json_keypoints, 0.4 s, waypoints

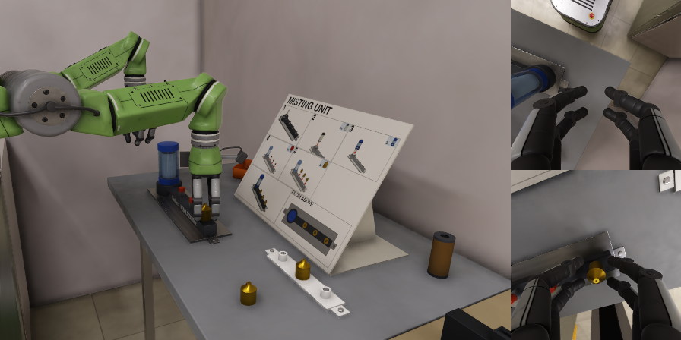R 520 -102 53, 0 0 -100, -30 -95 0, 34, tips 19 -25 147, 18 25 147, -18 25 147, -18 -26 147. L 472 302 130, 0 0 -100, -36 93 0, 25, tips 19 20 146, 18 -21 147, -18 -20 147, -18 20 146. Base. Camera 203 -899 418, 46 84 -30, 88 -47 4
{"right": {"points": [520.5, -101.6, 173.1, 528.4, -76.3, 53.0, 512.2, -127.5, 53.1], "thumb": [18.8, -24.8, 146.7], "index": [18.4, 24.9, 146.8], "middle": [-18.4, 24.8, 146.7], "ring": [-18.4, -25.5, 146.6]}, "left": {"points": [471.7, 302.0, 249.9, 463.8, 322.8, 129.9, 480.1, 281.0, 130.0], "thumb": [18.7, 20.1, 146.2], "index": [18.4, -20.7, 146.7], "middle": [-18.4, -20.2, 146.5], "ring": [-18.4, 20.2, 146.2]}, "base": [0.0, 0.0, 0.000]}

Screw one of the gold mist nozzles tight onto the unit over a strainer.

{"right": {"points": [518.8, -103.1, 173.0, 513.7, -76.2, 53.1, 522.7, -129.3, 52.9], "thumb": [18.8, -24.6, 146.5], "index": [18.4, 24.8, 146.9], "middle": [-18.4, 25.0, 146.7], "ring": [-18.4, -25.7, 146.6]}, "left": {"points": [471.9, 302.2, 249.8, 464.0, 322.9, 129.8, 480.2, 281.1, 129.9], "thumb": [18.7, 20.2, 146.2], "index": [18.4, -19.8, 146.7], "middle": [-18.4, -19.9, 146.6], "ring": [-18.4, 19.4, 146.6]}, "base": [-0.1, 0.0, 0.000]}
